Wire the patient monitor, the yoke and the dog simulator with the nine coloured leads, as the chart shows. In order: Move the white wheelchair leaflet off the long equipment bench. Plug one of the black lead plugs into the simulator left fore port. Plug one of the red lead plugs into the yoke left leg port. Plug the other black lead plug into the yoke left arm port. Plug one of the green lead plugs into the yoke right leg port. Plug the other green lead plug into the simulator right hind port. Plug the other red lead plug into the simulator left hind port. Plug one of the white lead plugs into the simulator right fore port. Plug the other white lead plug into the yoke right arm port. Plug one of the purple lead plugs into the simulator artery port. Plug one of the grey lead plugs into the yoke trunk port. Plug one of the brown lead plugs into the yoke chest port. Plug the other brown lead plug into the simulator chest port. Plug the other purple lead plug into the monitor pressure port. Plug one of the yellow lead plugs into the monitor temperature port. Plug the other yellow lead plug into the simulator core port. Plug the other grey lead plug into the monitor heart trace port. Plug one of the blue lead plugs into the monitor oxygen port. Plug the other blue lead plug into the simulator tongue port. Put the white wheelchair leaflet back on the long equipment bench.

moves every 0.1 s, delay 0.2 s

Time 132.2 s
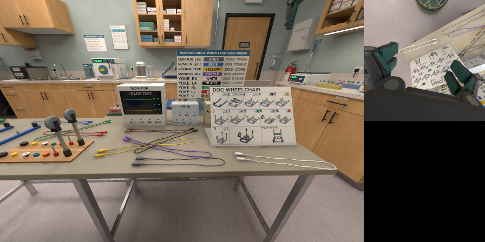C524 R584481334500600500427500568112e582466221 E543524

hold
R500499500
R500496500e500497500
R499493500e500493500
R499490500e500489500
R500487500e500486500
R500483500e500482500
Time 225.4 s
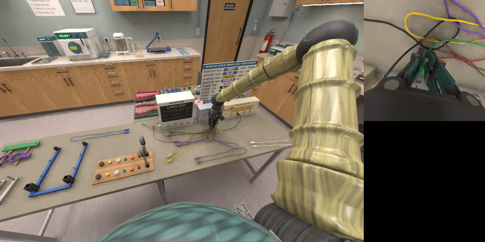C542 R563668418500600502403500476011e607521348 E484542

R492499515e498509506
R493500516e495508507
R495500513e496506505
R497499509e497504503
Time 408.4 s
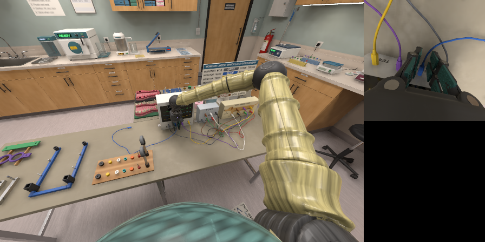C542 R493666412499600505403500475023e591551367 E484542

hold
R500494499
R501487496
R503475487
R502467478e513481491
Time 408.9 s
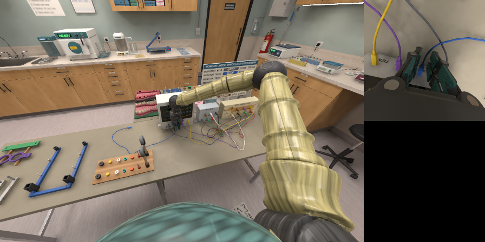C542 R493665411499600505403500475023e592549366 E484542

R487466472e502481494
R469473469e483483500
R451485474e463489507
R440495482499502500500e449494511
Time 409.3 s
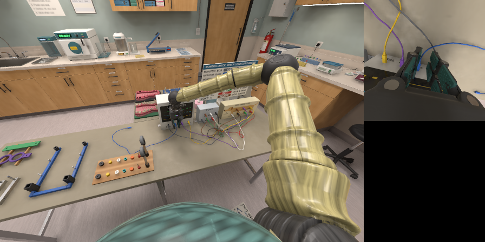C542 R488651400498600505403500476023e592541364 E484542

R438501489499506500500e443498511
R438501494500510500535e441501509
R438502500500516500500e439505507
R437503506500522500500e437508505
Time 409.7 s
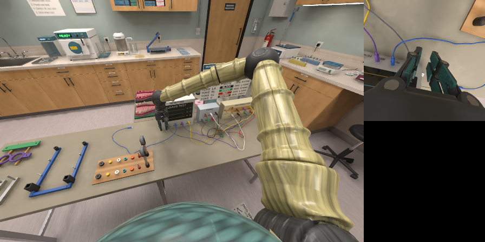C542 R462650395500600505401500484026e568540368 E484542

R441503512500527501500e441509502
R448504516500529501500e446509499
R454504519500530501500e450511497
R456504519500530501500e452513496
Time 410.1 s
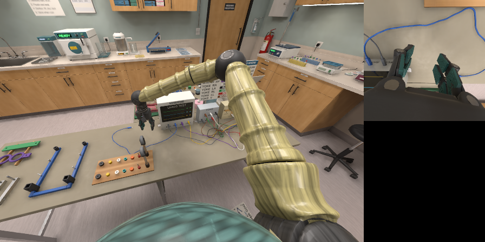C542 R439651398501600504401501516058e542543369 E484542

R456504519500530501500e453514494
R456503520501530501500e453515492
R456504519501530501500e452519490
R456504519501530501500e451522488
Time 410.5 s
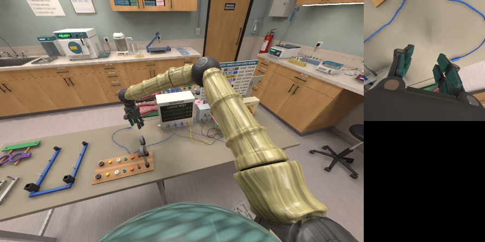C542 R419653407502600501418501558058e520550367 E484542

R456505520501530501500
R457506520501529501500
R460512518501527501500
R466519516501523501500
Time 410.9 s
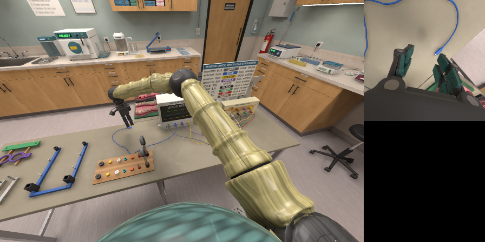C542 R400655415502600500452501588058e497562360 E484542

R481524510501514501500
R495523505
R502513503
R502504501
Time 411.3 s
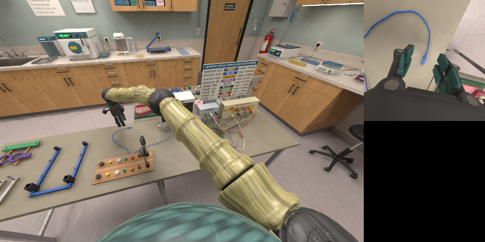C542 R388663420502600499478501597058e483576353 E484542

R500501500501500500500
hold
R501501500500500500463
R503506502500501500500
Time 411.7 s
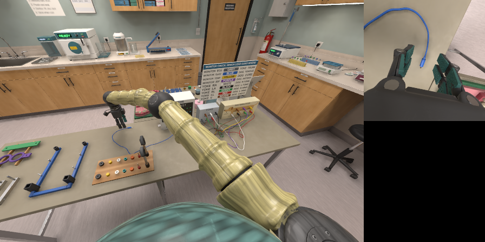C542 R388665420502600500478500597058e482576353 E484542

R504512503500502500500e502511502
R504515503500502500500
R504515503500502500500
R502514501
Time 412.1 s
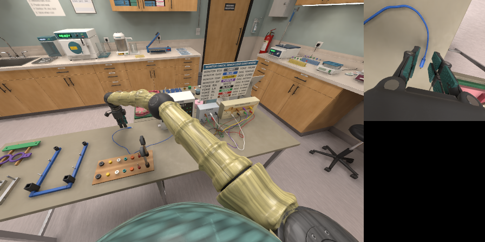C542 R389669421502600500480500598020e483580354 E484542

R500514500
R500512500
R500509500
R500506500
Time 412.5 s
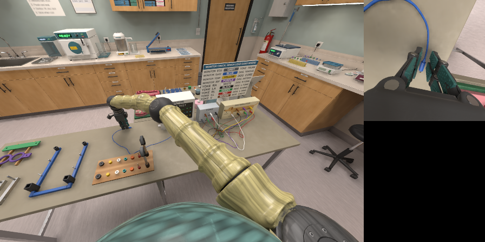C542 R390675422502600500481500598021e482584353 E484542

R500505500
hold
hold
R500503500500500500490
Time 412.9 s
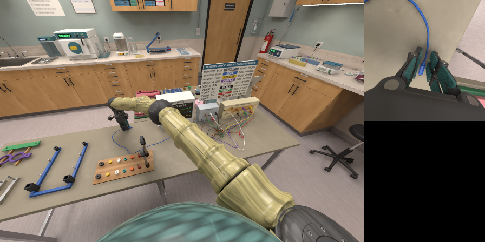C542 R390677422501600500481500598021e481586353 E484542

R500503500500500500490
R500503500501500499490
R500503500501500499494
R500503500500500500494
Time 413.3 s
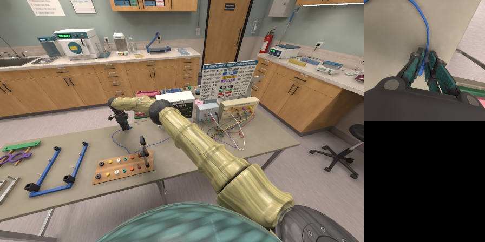C542 R390678422501600500481500598012e482585353 E484542

R500503501500500500494
hold
hold
R500498501
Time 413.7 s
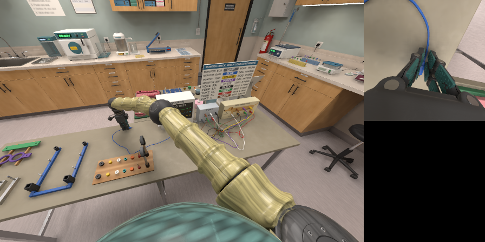C542 R390678422501600500480500598011e482585353 E484542

R500491501
R501474500
R504461497e512470510
R516464493500497500500e531461517
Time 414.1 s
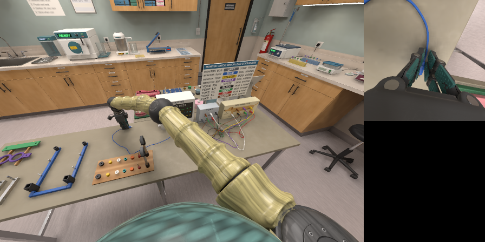C542 R390673421502600501481500598011e483581353 E484542

R529477487499493500500
R539484483499491500500
R548488479499489500500e558458520
R556493474499487500500e562463519
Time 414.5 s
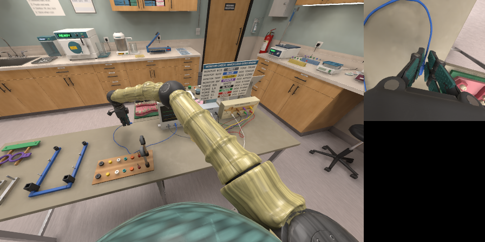C542 R401661417501600502472499596011e500562361 E484542

R559496473498487499500e561468514
R560496474498487499500e558471510
R559497474499487499500e557474506
R559496474499486499500e556478504
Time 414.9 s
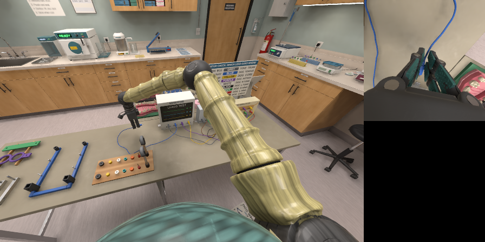C542 R428658404501600502452499588011e526547368 E484542

R560496477499486499500e556480501
R561497482499487499500e557483499
R563499486499487499500e558488498
R564499491499487499500e559491496
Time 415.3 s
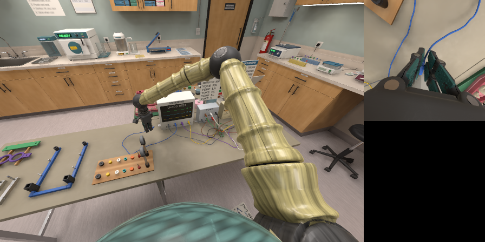C542 R451657396501600502438499578011e551537368 E484542

R564499497499487499500e559495494
R564500501499488499500e559499492
R565500505499488499500e559500489
R565500507499488499500e558503487
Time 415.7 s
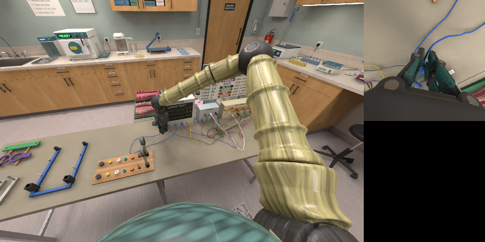C542 R478656393500600502424499565011e577535365 E484542

R564501507500488499500e557503484
R564501507500488499500e556503481
R563500506500488499500e555506479
R563500507500489499500e554508477
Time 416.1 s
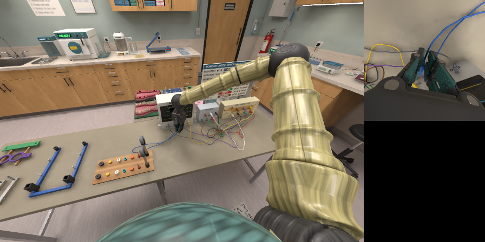C542 R506656396500600502413499550011e602536358 E484542

R563500507500489499500e554509474
R563500507499488499500e552511472
R563500506499488499500e549511470
R562500506500488499500e546513469
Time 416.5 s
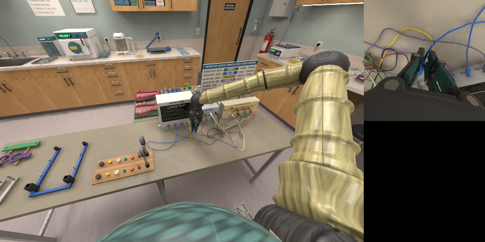C542 R534656399500600502406499534011e626540346 E484542

R562499508500488499500e544515468
R562499511500488499500e540515468
R562499514500487499500e535516470
R561498517500487499500e529515473
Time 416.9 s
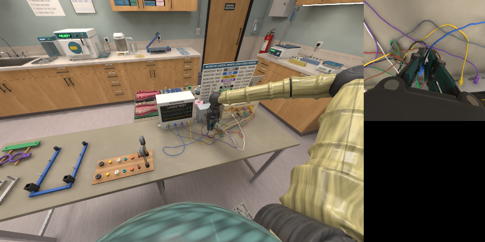C542 R561656402500600501401499516011e646547332 E484542

R559497521500486499500e523513477
R557496525500485499500e518514482
R556495529501485499500e513511487
R552497531501486499500e505507496
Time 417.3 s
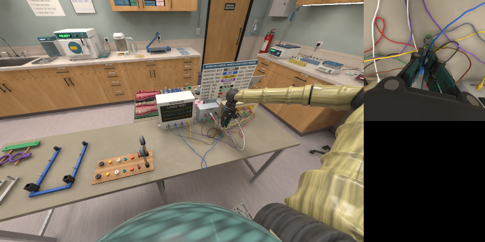C542 R588655411499600501400499494011e657554321 E484542

R540503534500488499500e495504508
R524507535500491499500e487501517
R508510528e484499520
R498508518e486499517
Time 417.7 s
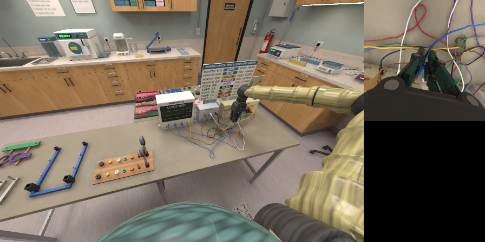C542 R605657425499600500403499477011e655556323 E484542

R495503509e492498509
hold
R498499500
hold
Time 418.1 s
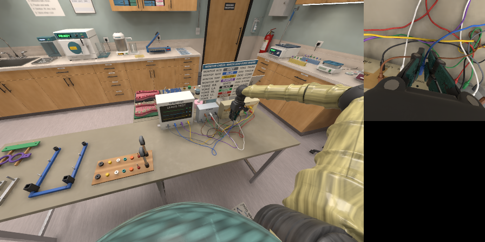C542 R605659430499600501403500476011e651556327 E484542

hold
R497500507
R493499514
R492498515
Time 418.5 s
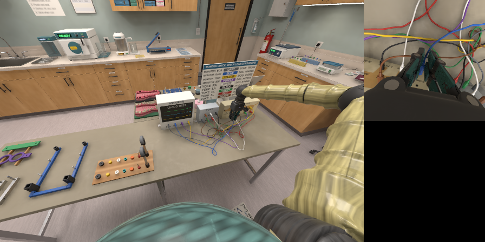C542 R605659431499600501403499476011e651556329 E484542

R493498512501500499500
R496498509
R497499506
R499500506
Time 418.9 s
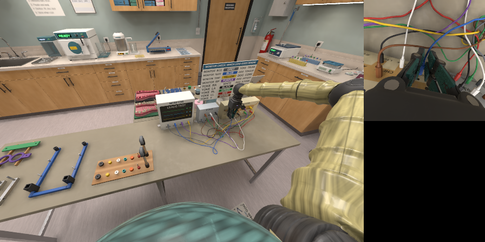C542 R602659437500600502403500476011e646554334 E484542

R500500506
R499500505
R498499504
R498499505
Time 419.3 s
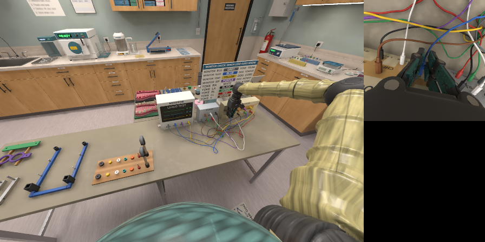C542 R602659439500600501403500476011e644554335 E484542

R498499507501500500500
R498499507
R498499507
R498499506
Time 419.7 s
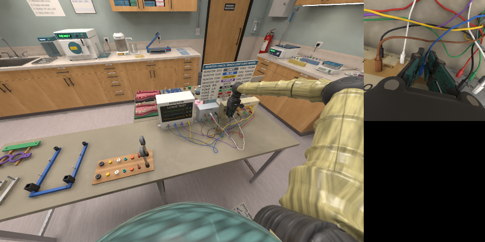C542 R602659441500600501403500475011e643554337 E484542

hold
hold
R498500506502500501500
R498500508
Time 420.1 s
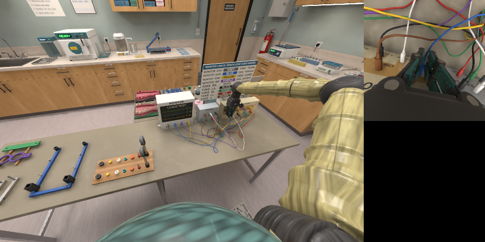C542 R602659441500600501403500476011e642554338 E484542

hold
R498500507
R499500503
R500500499501500500500e505503496
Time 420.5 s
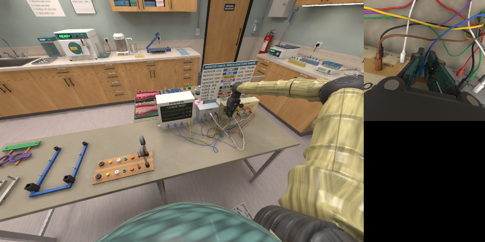C542 R602659441499600501403499475011e642554338 E484542

hold
R499499499500500500511
R499499499
R500500499
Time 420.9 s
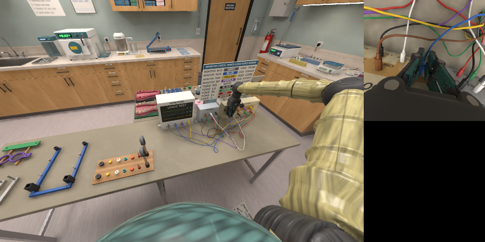C542 R602659440499600501403500476016e644555336 E484542

hold
R500499499
hold
hold
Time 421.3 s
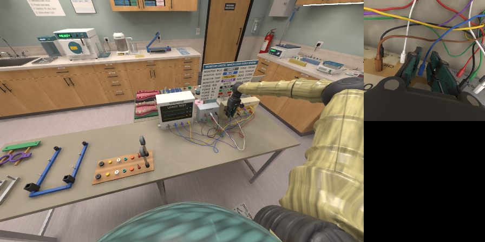C542 R602659440499600501403500476022e644555336 E484542

R498499500
hold
R498499500
hold
hold
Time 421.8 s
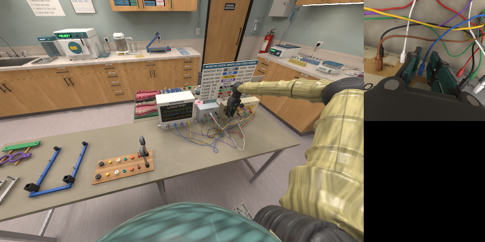C542 R602659440499600501403500476022e644555336 E484542

R498499499
hold
hold
hold
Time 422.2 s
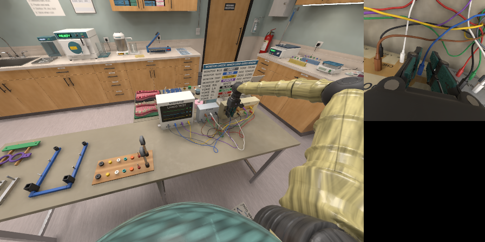C542 R601659440499600501403500476022e644555336 E484542

R500494498
R501487496
R502476489
R505467480500501500500
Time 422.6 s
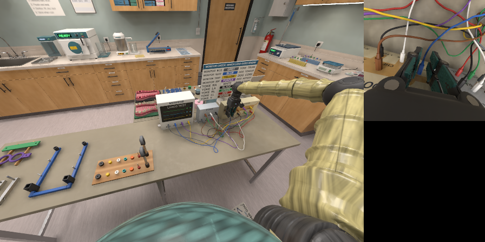C542 R602657439499600501403500476022e645554335 E484542

R514466467500506500500e531497464
R524470458500512500500e539507455
R533482454500520500500e542518449
R539494454499526500500e541530447
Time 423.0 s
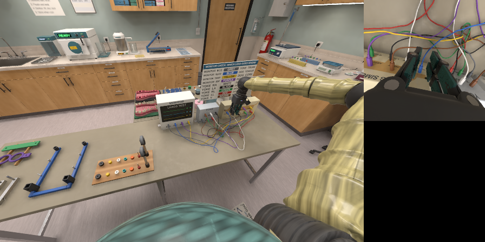C542 R608643427499600502401500484022e657552320 E484542

R540501455499527500500
R539501457499527500500
R538501458499527500500
R536502459499526500500
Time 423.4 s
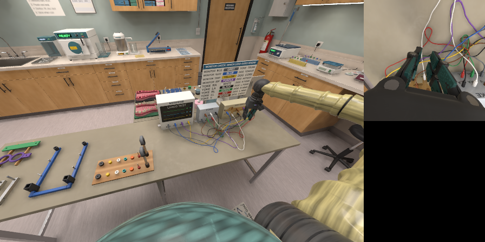C542 R624641407500600503403499523022e673570297 E484542

R534501457499526499500e514560452
R534501454498528499500
R533500451498530499500
R530499449499530499500
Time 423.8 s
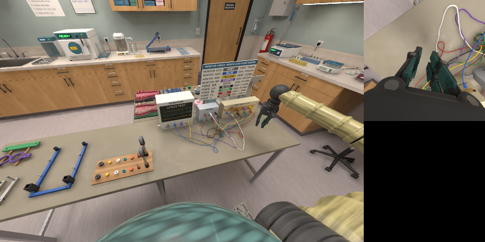C542 R639642388500600502420499559022e678596274 E484542

R526499448499530499500
R522499448499529499500e493545454
R520498447499529499500e491541455
R517499447498529499500e490535457
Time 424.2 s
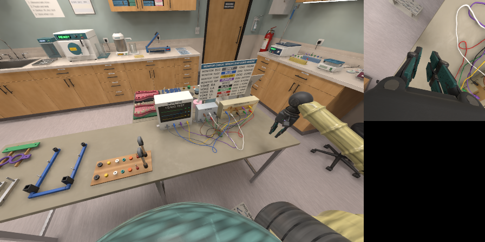C542 R648642366501600502453499588022e673618253 E484542

R515499447497530499500e489530459
R513499448497530499500e491517457
R512499449495529500540e497498454
R511500449494529501540e501483452
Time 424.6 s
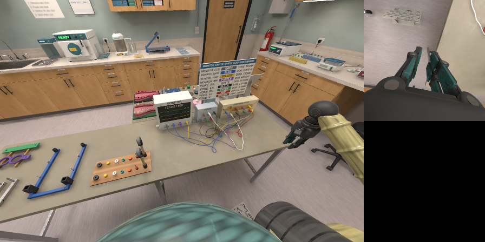C542 R655642344501600500495500600022e668631234 E484542

R510501450492529501540e502478453
R508501451491528502540e500477456
R507501452490528504540e499475459
R505501454490528506540e497475460
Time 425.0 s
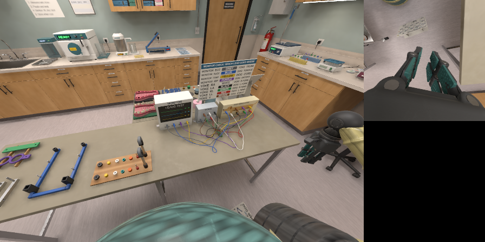C542 R661642322497599490537510593023e670623215 E484542

R504503455490527508534e494480462
R503504457490526509500e492484463
R502509458490526510500e490480460
R502515458491526511500e489466456
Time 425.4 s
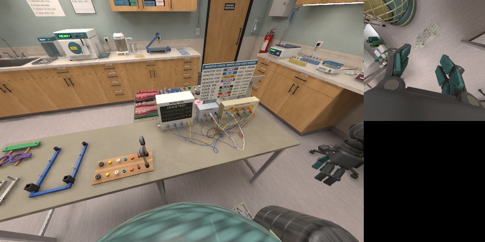C542 R665641304481596481568527568070e671615198 E484542

R501524460493524511500e486468456
R497533465495520510500e483484461
R496543473497516508500e489475473
R497552484498510505500e502453490
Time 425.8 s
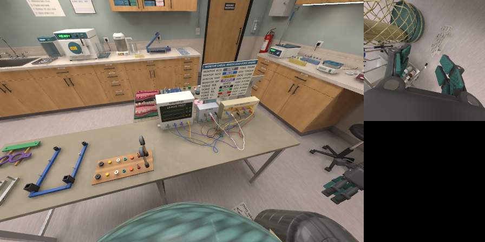C542 R664655285456588482581547534070e663604179 E484542

R498558492499505502500e513443510
R500561497500502500500e519446527
R502563499e519462533
R501563500
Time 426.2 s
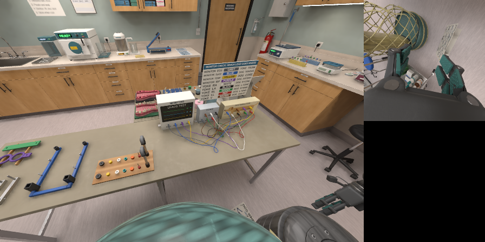C542 R665676282452586484582551527070e669582182 E484542

R500561500
R499560501e509523522
R498560501e507530521
R498560501e506532522
